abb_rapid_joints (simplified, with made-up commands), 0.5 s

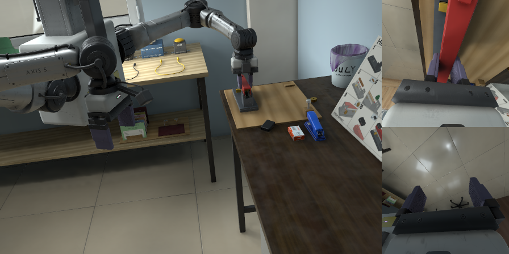R joints -7 114 19 117 117 -89 32, 379 -423 275, 0 0 -100, 0 -100 0, 94. L joints 102 58 -109 106 99 -76 -24, 502 312 88, -1 -10 -100, 93 36 -5, 26. Torso joints 181. Base. Camera 837 -1093 669, -34 82 -46, 94 32 -12
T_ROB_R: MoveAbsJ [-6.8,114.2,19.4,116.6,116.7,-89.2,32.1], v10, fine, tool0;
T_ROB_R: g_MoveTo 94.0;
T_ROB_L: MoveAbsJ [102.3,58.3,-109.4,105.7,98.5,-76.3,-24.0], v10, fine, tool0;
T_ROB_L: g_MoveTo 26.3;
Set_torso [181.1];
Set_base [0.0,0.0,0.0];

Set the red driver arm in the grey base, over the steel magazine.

T_ROB_L: MoveAbsJ [102.3,56.3,-111.0,107.1,93.6,-77.7,-19.8], v30, fine, tool0;
T_ROB_L: g_MoveTo 0.0;
